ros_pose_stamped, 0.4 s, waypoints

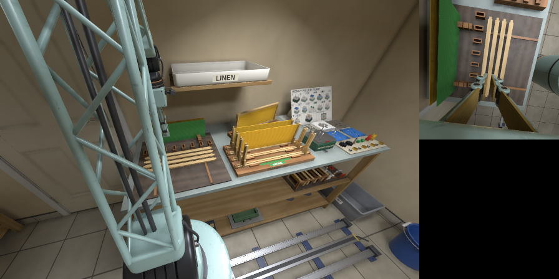R 15 -532 212, -2 0 -100, 2 100 0, 10. Base. Head -106 37. Camera -43 127 629, -22 -77 -60, -96 27 0
pose: {position: {x: 0.0146, y: -0.5316, z: 0.2118}, orientation: {x: -0.009, y: -1.000, z: -0.001, w: 0.012}}
gripper: {position: 0.0100}
base: {forward: 0.0000, left: 0.0000, turn_left: 0.000}
head: {pan: -1.846, tilt: 0.647}

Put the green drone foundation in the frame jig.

pose: {position: {x: 0.0311, y: -0.7002, z: 0.2005}, orientation: {x: -0.009, y: -1.000, z: 0.001, w: 0.001}}
base: {forward: -0.0002, left: 0.0001, turn_left: 0.000}
